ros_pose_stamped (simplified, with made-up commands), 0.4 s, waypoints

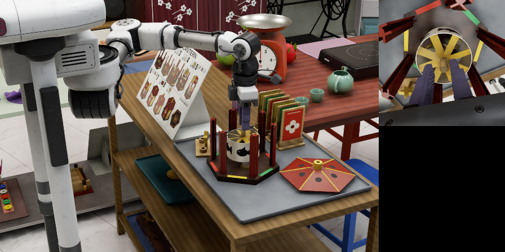R 663 42 146, 0 0 -100, -24 -97 0, 23. Base. Camera -50 -1342 894, 33 84 -44, 93 -38 -2
pose: {position: {x: 0.6629, y: 0.0417, z: 0.1462}, orientation: {x: 0.992, y: -0.123, z: 0.000, w: 0.001}}
gripper: {position: 0.0234}
base: {forward: 0.0000, left: 0.0000, turn_left: 0.000}

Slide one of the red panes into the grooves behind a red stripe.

pose: {position: {x: 0.7243, y: 0.0597, z: 0.1862}, orientation: {x: 0.997, y: -0.081, z: 0.001, w: -0.013}}
gripper: {position: 0.0164}
base: {forward: -0.0006, left: -0.0003, turn_left: 0.000}
